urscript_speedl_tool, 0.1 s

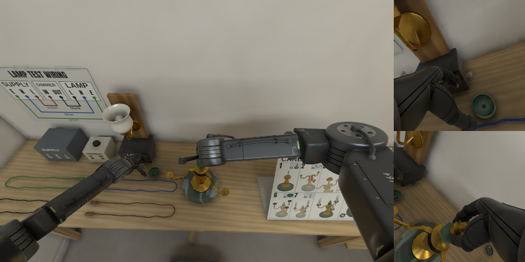R 15 538 331, -3 100 -4, -6 4 100, 19, tips 11 25 103, 20 55 105, 5 58 106, -8 33 50, -18 33 44. L -243 702 393, 30 95 6, 22 -1 -97, 70, tips 12 2 105, 20 -80 105, 5 -80 106, -8 -34 55, -18 -32 50. Base. Head 3 49. Camera 1583, 0 75 66, 100 0 0

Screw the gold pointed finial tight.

speedl(in_tool([-0.009, 0.014, 0.012, -0.06, 0.05, 1.98]), a=5) # right
rq_move(245) # right
set_thumb([0.000, 0.000, 0.000]) # right
set_index([0.000, 0.000, 0.000]) # right
set_middle([0.003, -0.010, -0.002]) # right
set_ring([0.001, 0.004, -0.014]) # right
set_little([0.000, 0.000, 0.000]) # right
speedl(in_tool([0.000, 0.000, 0.000, 0.00, 0.00, 0.00]), a=5) # left
rq_move(36) # left
set_thumb([0.000, 0.000, 0.000]) # left
set_index([0.000, 0.000, 0.000]) # left
set_middle([0.000, 0.000, 0.000]) # left
set_ring([0.000, 0.000, 0.000]) # left
set_little([0.000, 0.000, 0.000]) # left
set_base([0.000, 0.000, 0.00])
set_head([0.00, 0.00])
